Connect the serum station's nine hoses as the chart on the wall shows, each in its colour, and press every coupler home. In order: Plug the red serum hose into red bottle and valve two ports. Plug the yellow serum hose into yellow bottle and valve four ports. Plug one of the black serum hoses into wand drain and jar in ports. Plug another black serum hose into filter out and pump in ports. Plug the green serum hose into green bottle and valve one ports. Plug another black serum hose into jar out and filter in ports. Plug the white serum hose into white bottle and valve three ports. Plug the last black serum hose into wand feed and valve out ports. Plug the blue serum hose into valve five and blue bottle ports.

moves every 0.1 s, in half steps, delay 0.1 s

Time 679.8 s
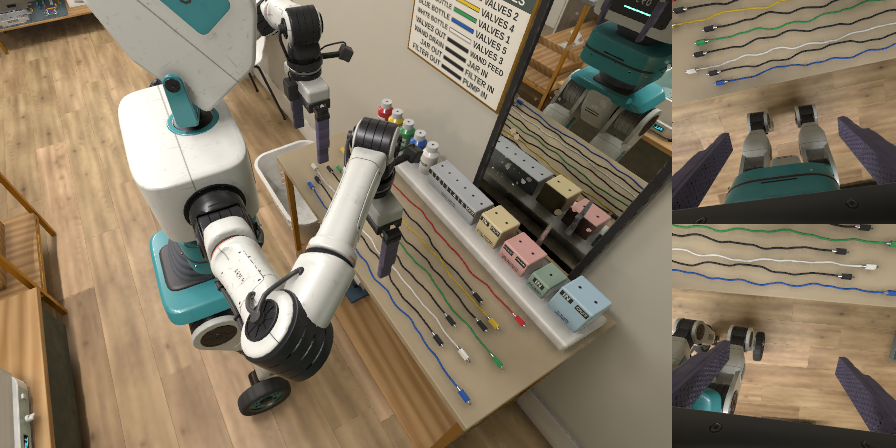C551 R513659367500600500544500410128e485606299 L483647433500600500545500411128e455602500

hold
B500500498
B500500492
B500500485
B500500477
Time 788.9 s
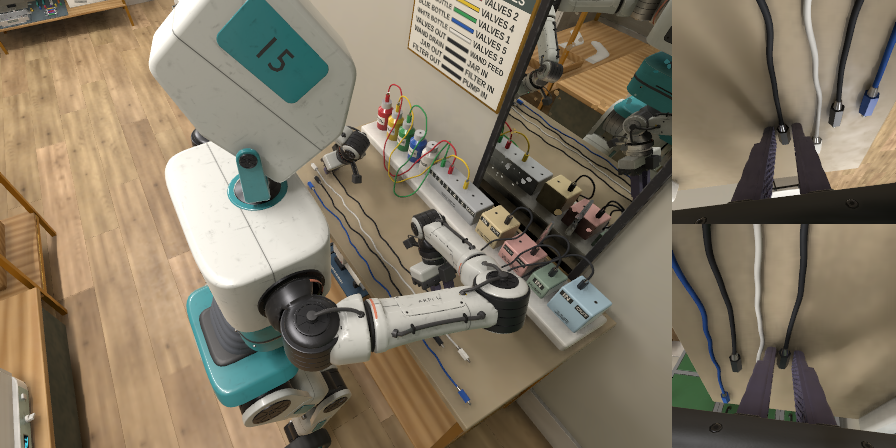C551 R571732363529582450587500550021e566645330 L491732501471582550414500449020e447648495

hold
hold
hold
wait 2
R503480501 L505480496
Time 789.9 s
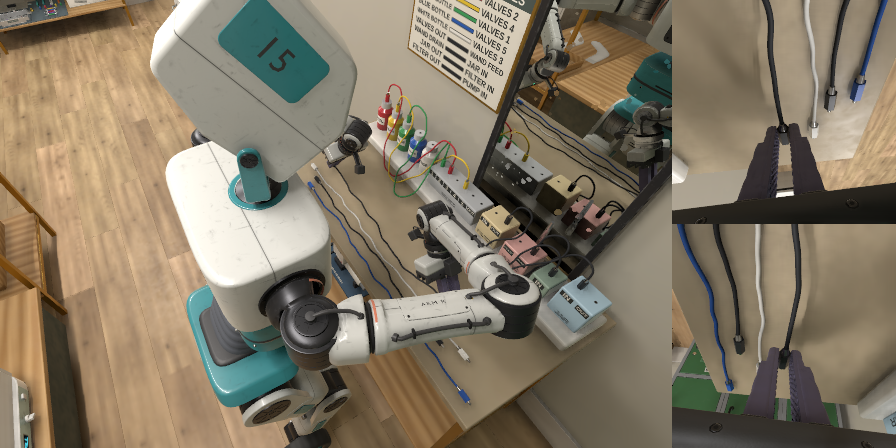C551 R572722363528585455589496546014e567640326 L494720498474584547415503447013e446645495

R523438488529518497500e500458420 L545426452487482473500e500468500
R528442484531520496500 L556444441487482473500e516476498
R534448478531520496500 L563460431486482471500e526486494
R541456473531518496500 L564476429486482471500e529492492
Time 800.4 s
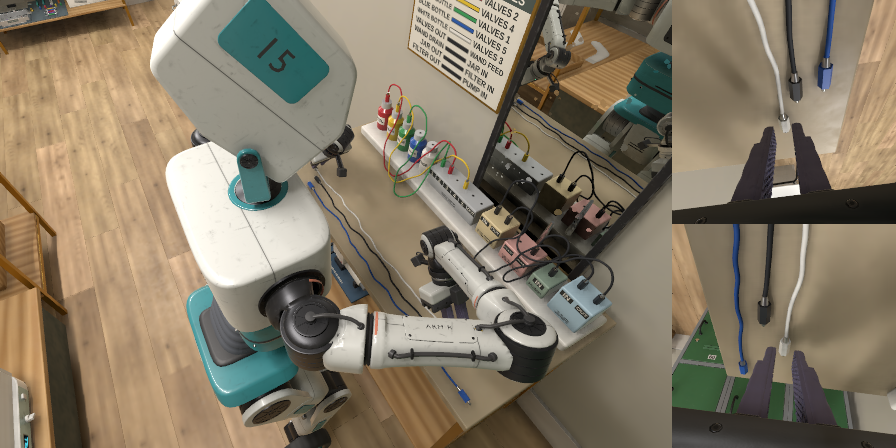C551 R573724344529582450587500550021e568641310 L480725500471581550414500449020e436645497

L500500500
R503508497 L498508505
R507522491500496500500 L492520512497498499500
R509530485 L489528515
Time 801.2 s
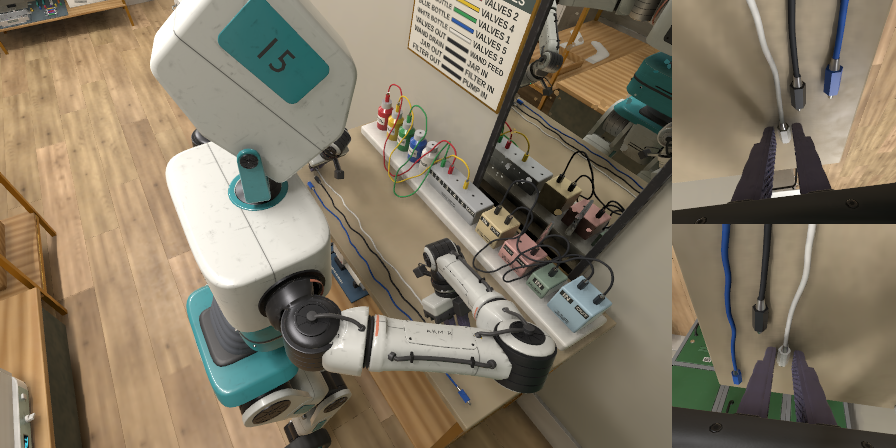C551 R575732341529582451586500551021e567644307 L478731503471582549414500449020e434647497

R500504500
hold
R500504500500500500479 L500504500500500500479
hold
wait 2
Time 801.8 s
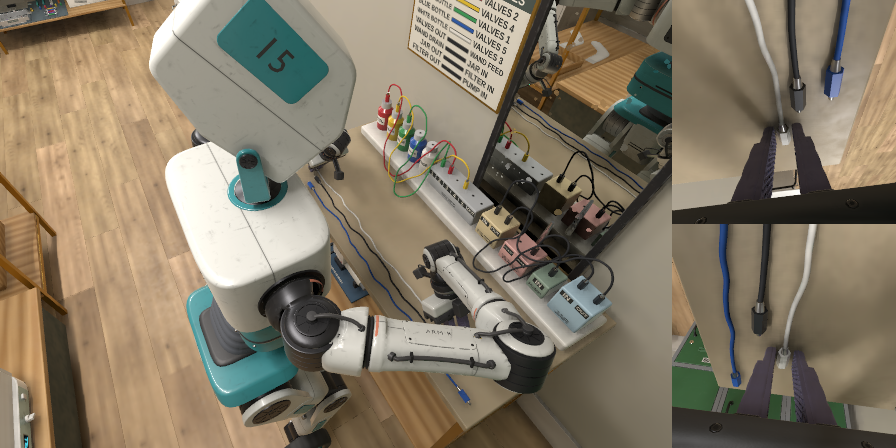C551 R575732341529582451586500551021e567644308 L478732504471582549414500448020e434647497

hold
hold
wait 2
R498480505e502482504 L506480498
R496454512 L511456495499498498500e494482502
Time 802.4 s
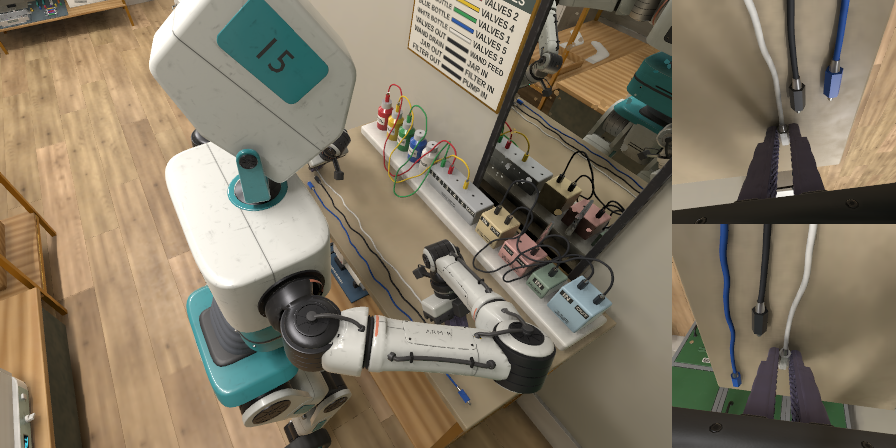C551 R575732341529582451586500551014e567644308 L478732503471582549414500448013e434647497

R494426522510508498500 L514438492494492490500e484468502
R494414533523516497500 L520430490490488480500
R490418545529520497500 L525432488488484475500
R489428558530520494500 L530434488487484473500
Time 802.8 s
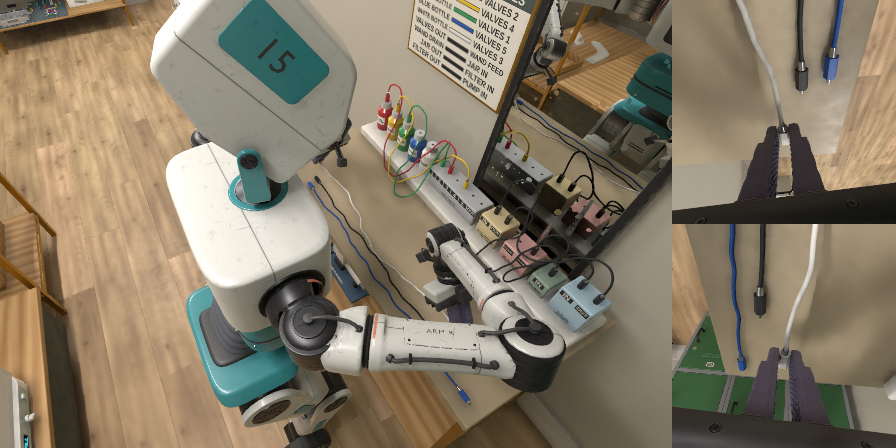C551 R574718346528586457589495546014e567636305 L481720502475586544417505444013e430642497

R488446572530520494500 L536442488487484473500
R485462581533520495500 L543446485485482474500
R483476587533520495500 L550452484484482472500
R484486588530520494500 L552458483486484471500
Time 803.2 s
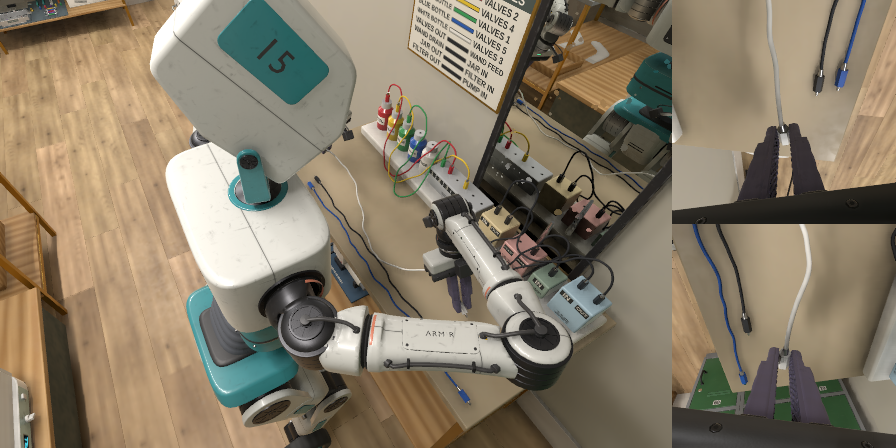C551 R571705361526593474594482529014e567631305 L489707499489594533427515433013e424638496

R484490588530520494500e503496533 L553466483486484471500
R484490588533520495500 L558470483486482471500
R484488588535520495500 L560472482486482471500
R483490587533520495500 L559474480486484471500
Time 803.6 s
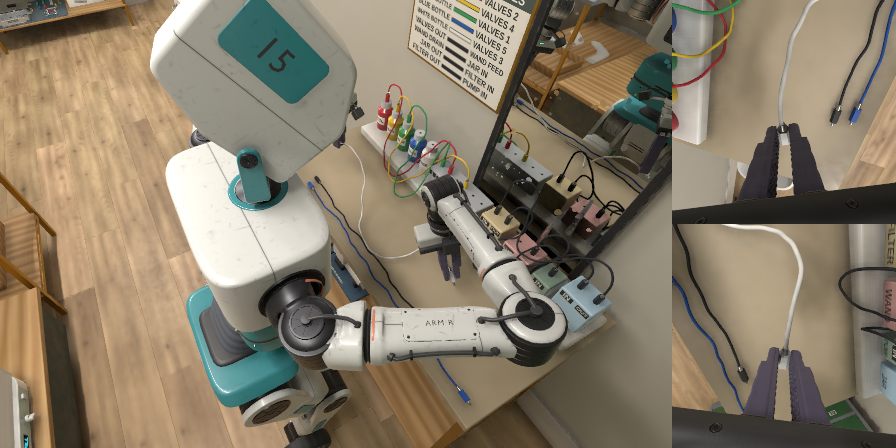C551 R567702380527596492596474509014e567631313 L501698495506597522441521422013e423637496

R483490587533520495500 L557476481486484471500
R483490585532520494500 L558476483486484471500
R483490585532520494500e497504540 L559476485486484471500
R483490585532520494500e495502541 L559480485484484472500
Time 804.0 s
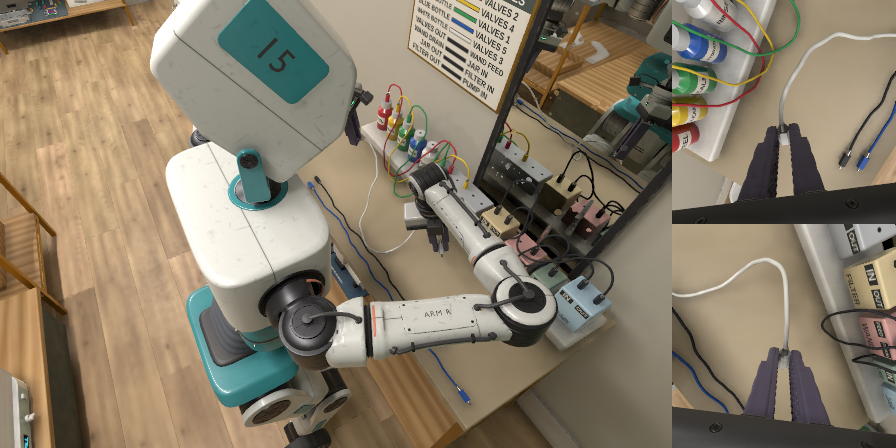C551 R563700399531595510595471487014e567633321 L514693491525596514456524413013e424637496

R484490584533520495500 L560482489484484472500e500500500
R484490584533518495500 L560486493486482471500
R484492584533518495500 L561488495488482470500
R489494584532520494500 L561494497486484471500
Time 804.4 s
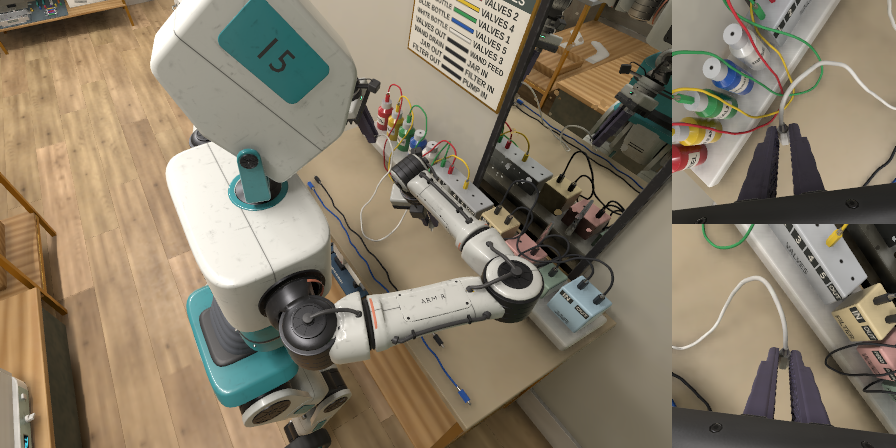C551 R560698418537589527590473466014e566634331 L527689489543590508473522406013e424637496

R502496585532520494500 L564496502486484471500
R514498583532520494500 L562500505486482471500
R531502576533520495500 L561504508486482471500
R544506571535520495500 L560506510486484471500
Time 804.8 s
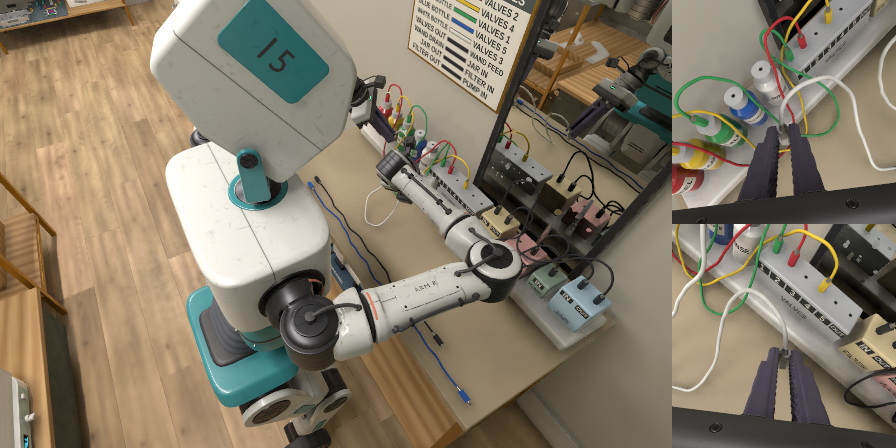C551 R559697436546579540582480446014e563639342 L541688489560580507490516402013e426640497

R558512563534520493500e492532516 L560506510486484471500
R566514555532520494500e491534515 L558508511488482470500
R569512554530518494500e489538515 L560508510489484472500
R570512551527516493500e487532520 L565508510488486477500
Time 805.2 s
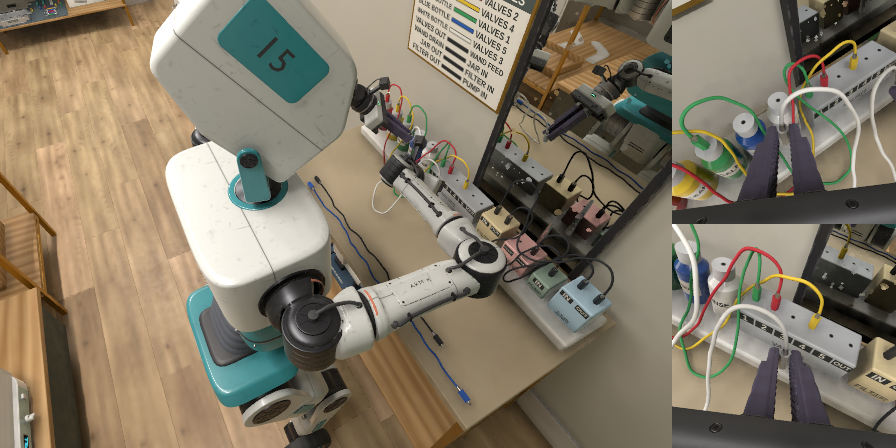C551 R571699451556566550572492431014e560646347 L554690491575566508505506400013e429644497

R565510549517510495500 L567506510494492485500e547510498
R557506544 L564504509e559506496
R543502532 L551500508e550504495
R530502520 L534502504
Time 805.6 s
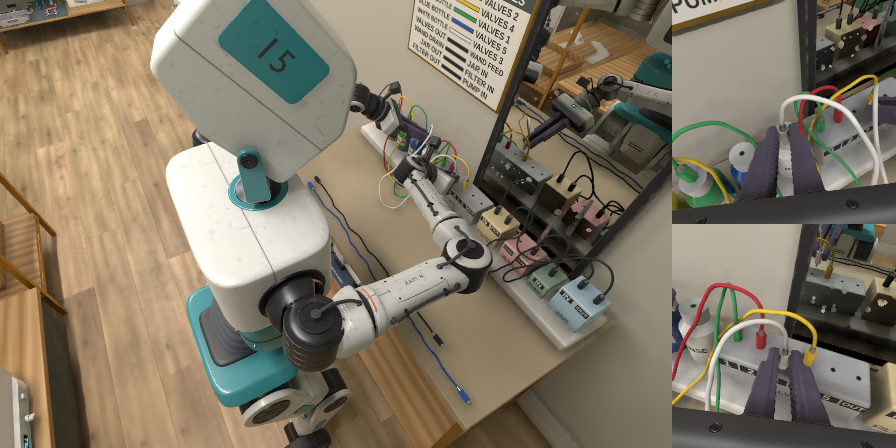C551 R584701462562558553566500424014e557651353 L568691494582557509511500401013e439647496

R517500510 L518500501
hold
hold
hold
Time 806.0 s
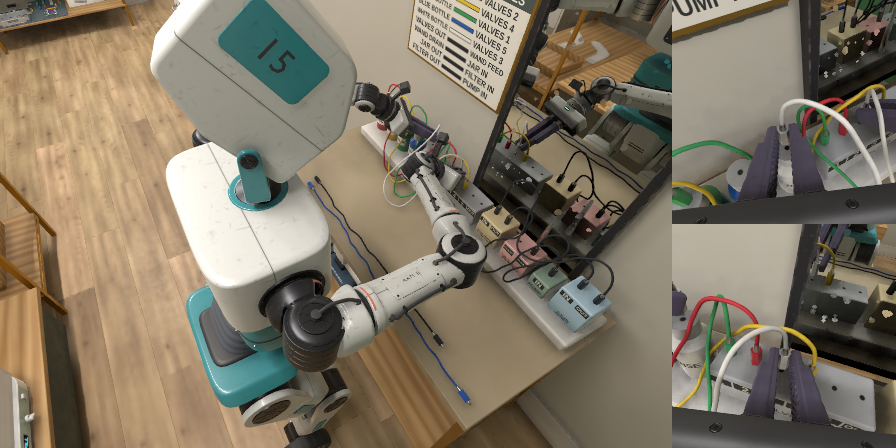C551 R588701465562558554566500425014e555651355 L573691494582557510512500401013e443647496

hold
hold
hold
hold
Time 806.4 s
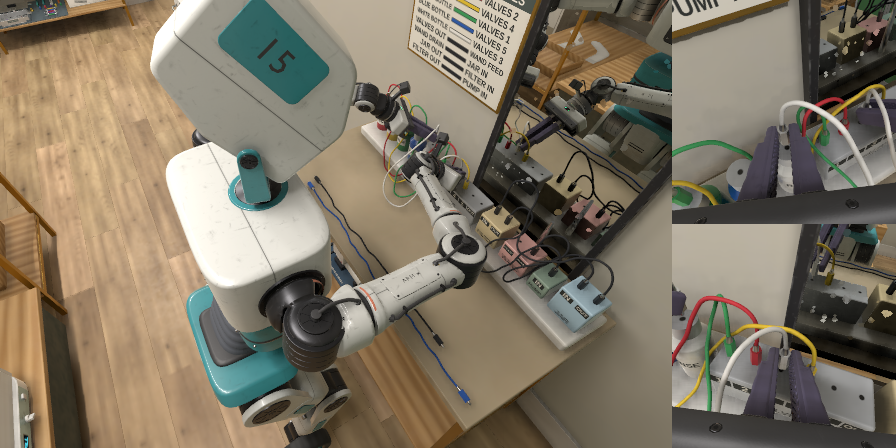C551 R588701465562558554566500425014e555651355 L573691494582557510512500401013e443647496

hold
R500502500 L497502499
R501504502 L497504499
R501508502 L497508499
R500512500 L500510500
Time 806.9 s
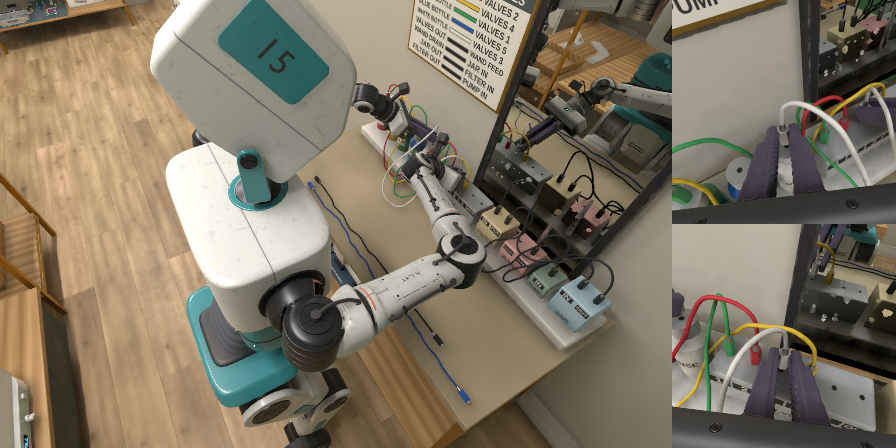C551 R589702465562558554566500425014e555652355 L572692494582557510512500401013e443647496

R498514501 L500512500
R502516499 L500514500
L500514500
hold
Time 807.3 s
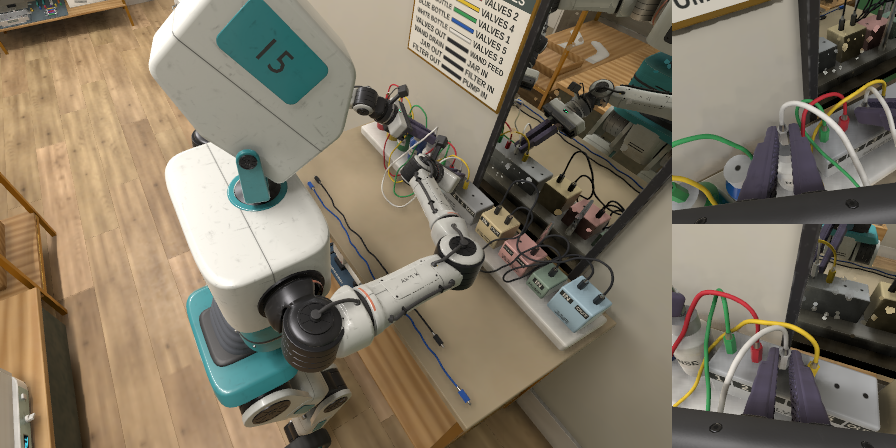C551 R588703465562557554566500425014e555653355 L572693494582556510512500401013e443648496

hold
hold
R502520499 L500520500
R502530499 L500530500
R502536499 L500538500
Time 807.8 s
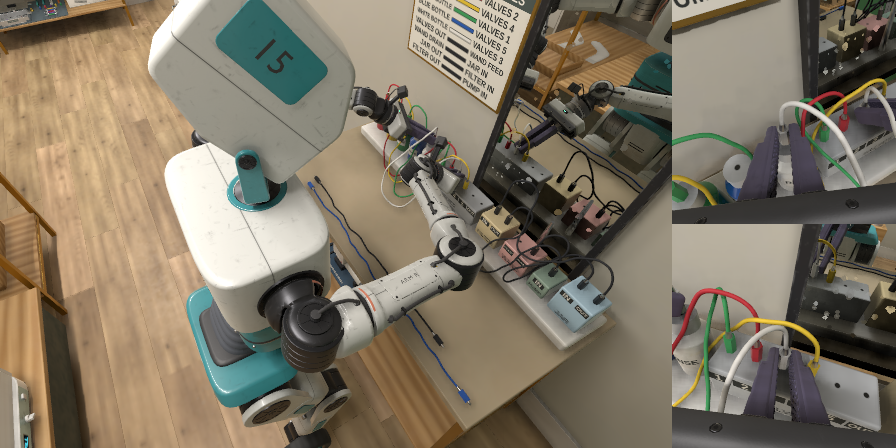C551 R588704465562556554566500425014e555653355 L572694494583555510512501401013e443649496

R502538499 L500542500
R502536499 L500536500
R502534499 L500534500497500508500
R502524499 L500524500
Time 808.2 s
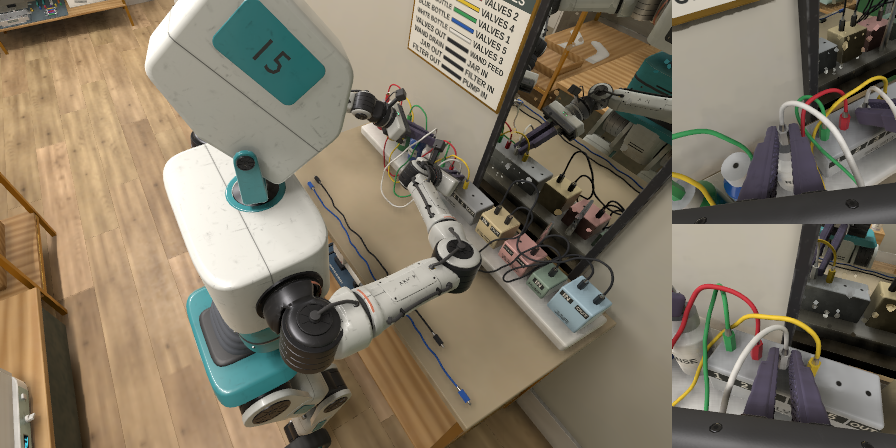C551 R588705465563554555566500425014e554655355 L572695494584554510512501401013e442650495

R502514499 L500514500
R502508499 L500508500
R502502499 L500502500
hold
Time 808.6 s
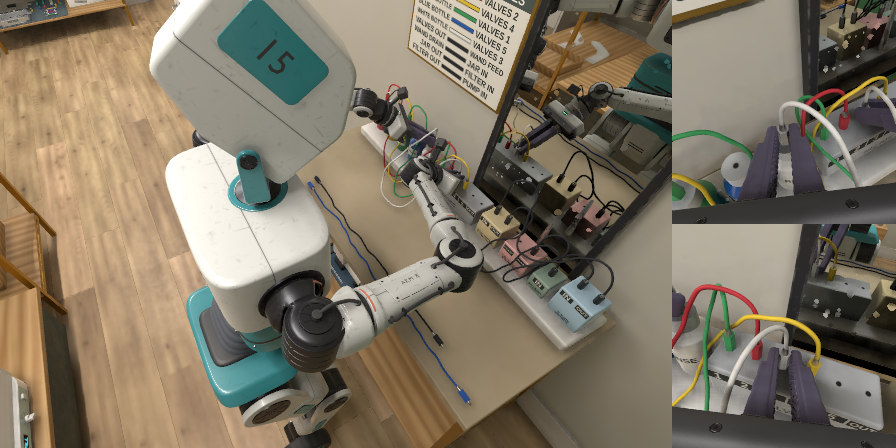C551 R589705465562557554566500425014e555654355 L572695494582556510512500401013e443649496

hold
R500502500498500501514 L500502500501500502515
R500502500498500501510 L500502500501500502510
hold
L500500500
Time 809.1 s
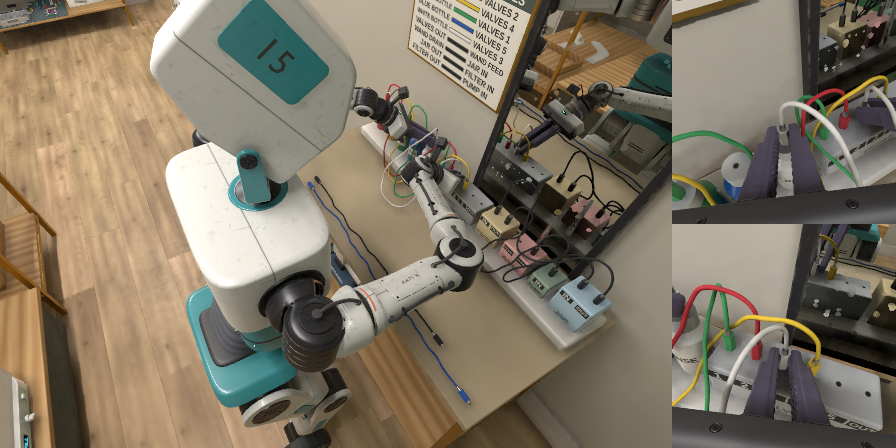C551 R589705465562557554566500425014e555654355 L572695494581557510512500401020e443649496

hold
hold
R490498491 L488498498
R476496477e512494482 L468498496
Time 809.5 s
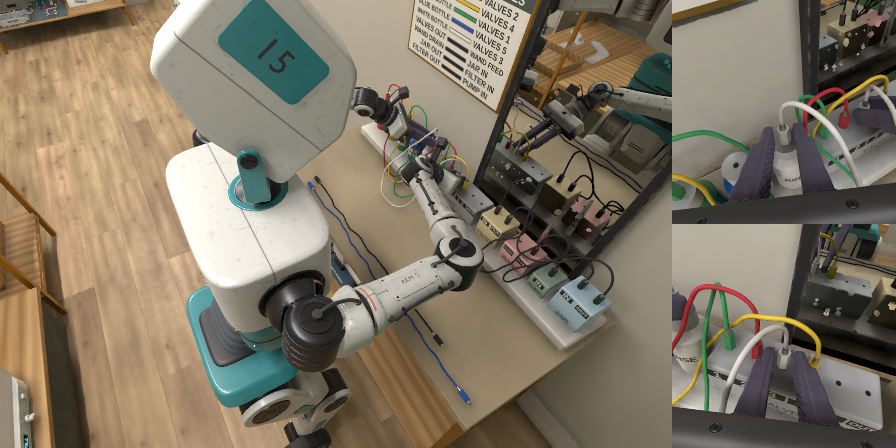C551 R589705465561558554566499425024e555654355 L572695494581557510512500401023e443649496

R459494463494496500500e517488474 L448496495502502506500
R444494452482490503500e519474473 L438496495508510514500
R437494446474484504500e518466475 L436496491512516523500
R436494444470480506500e515466479 L436496491513516527500
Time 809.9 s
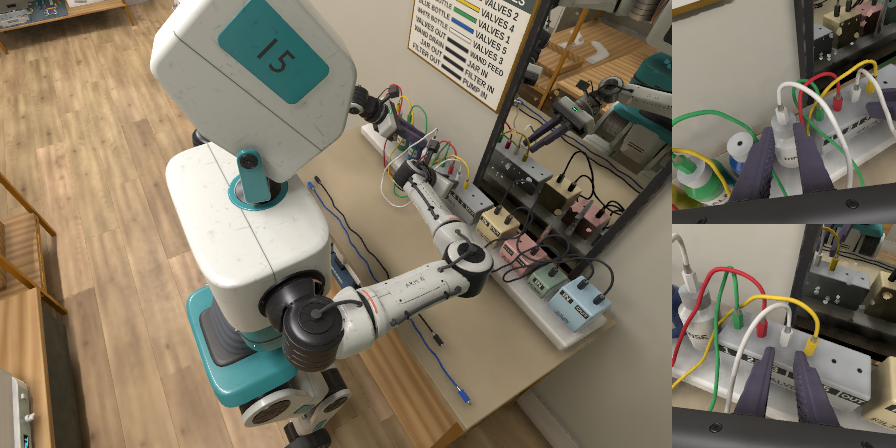C551 R580704457559561552569496428024e558651350 L562694493579561509509503400023e435647497

R437496446468480506500e511462485 L439496492514518529500
R439496445466480507500 L439496492514518529500e486476502
R442496442466480507500e503478497 L439496492514518529500e489476500
R446496436466480507500e502496495 L437496493514518529500e491478499
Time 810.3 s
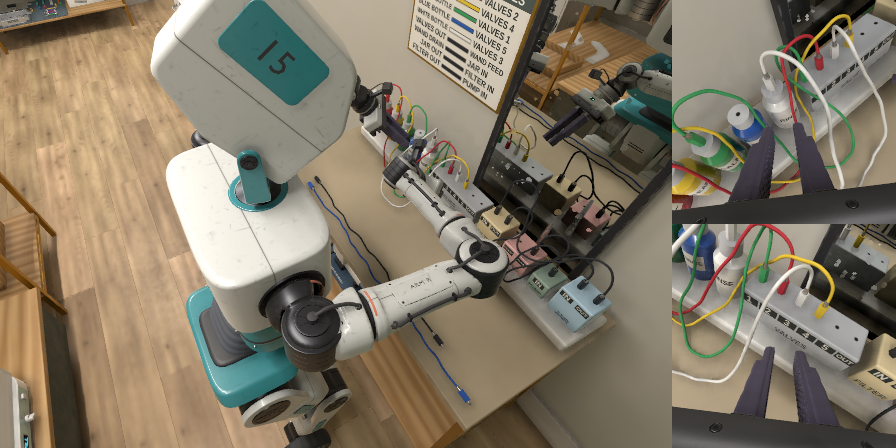C551 R568703447551573546578485439024e561643346 L550693491568573507496513401023e430641497

R454500430466480507500e506470483 L437500493515518531500e494490500
R466500425468480506500e508458477 L439500492515518531500e496484500
R474502420467480505500 L439502492514516529500
R484504418465480505500 L439504494516516528500
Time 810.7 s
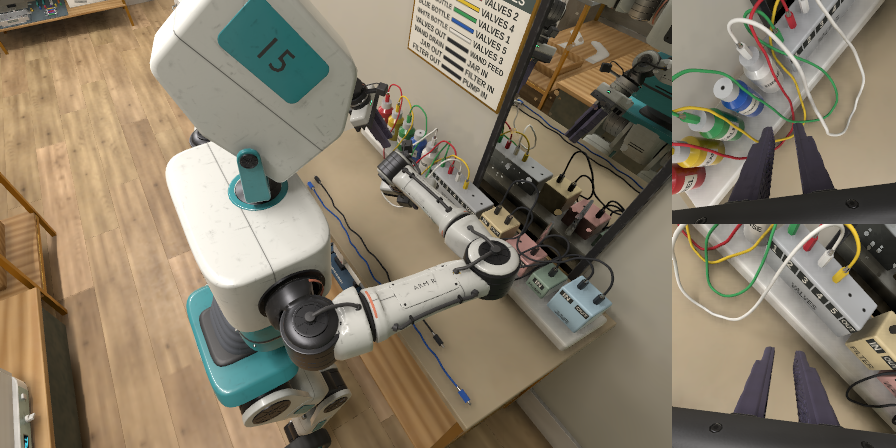C551 R557702430540586533588475459024e563638341 L535693489549587508477521405023e428638497

R493506419466480507500 L439508494514518529500
R499508416466480507500 L439512494514518529500
R503508417468480506497 L439516494514516529497
R506508418468480506500 L441518494514516529500
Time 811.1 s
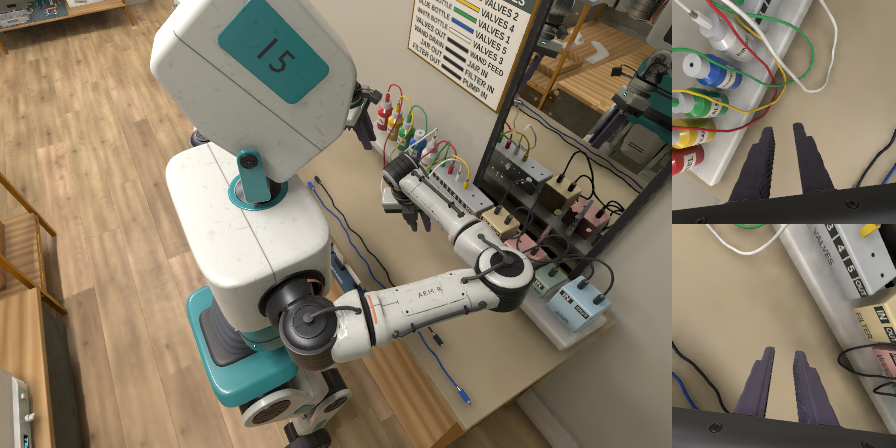C551 R555703412533593516593471480024e565634334 L521694488531594512460525412023e427636497

R507508417467482505500e504484472 L441522494516518528500
R505508416465482505500 L442524495516518528500
R506508418466480507500 L444526495514516529500
R507508417468480506500 L446530494514516529500
